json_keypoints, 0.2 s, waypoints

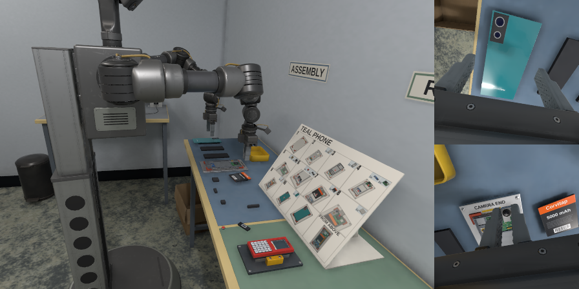R 581 -56 61, 0 0 -100, -13 -99 0, 14. L 538 328 65, 0 -1 -100, -10 -99 1, 88. Base. Camera 71 -947 500, 35 87 -35, 93 -35 6
{"right": {"points": [580.5, -56.1, 180.9, 582.8, -39.4, 60.9, 578.5, -73.4, 60.9]}, "left": {"points": [537.6, 328.7, 184.5, 532.2, 273.7, 65.0, 543.1, 381.5, 64.0]}, "base": [0.0, 0.0, 0.000]}

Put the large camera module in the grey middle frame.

{"right": {"points": [566.0, -9.6, 175.7, 568.3, 5.9, 55.7, 564.2, -25.2, 55.7]}, "left": {"points": [537.9, 328.6, 184.3, 532.5, 273.6, 64.8, 543.4, 381.4, 63.8]}, "base": [0.1, 0.0, 0.000]}
